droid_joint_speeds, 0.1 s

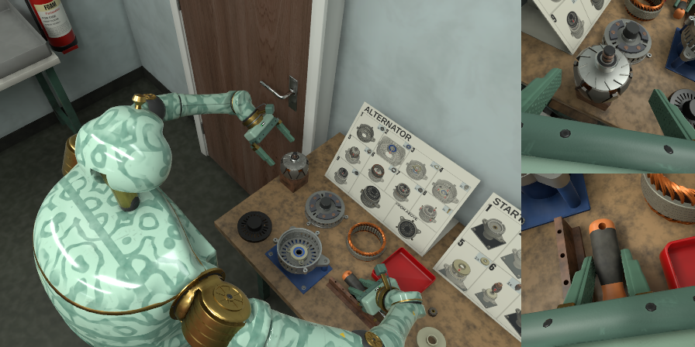R joints 54 44 -89 53 -59 64 -127, 467 -274 19, 5 70 -71, 100 -6 0, 33. L joints 63 38 -78 58 -68 60 -99, 579 187 145, 21 -75 -62, -96 -26 -1, 110. Torso joints 462. Base. Camera -71 -521 1283, 38 47 -80, 76 -65 -3

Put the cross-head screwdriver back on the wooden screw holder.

[-0.01, 0.08, 0.00, 0.15, -0.01, -0.08, 0.07, 0.54, -0.01, 0.08, 0.00, 0.15, -0.01, -0.06, 0.07, 0.00, 0.000, 0.000, 0.000, 0.00]
